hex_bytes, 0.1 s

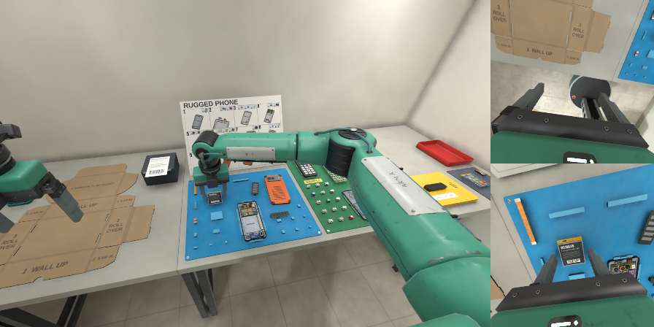R -109 520 472, 0 100 1, 98 0 19, 62. L -389 315 221, 0 100 0, 98 0 19, 110. Base. Camera 551, 0 62 78, 100 0 0

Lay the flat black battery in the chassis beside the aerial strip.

7FF7FF813800800800800800800800800800800000800800800
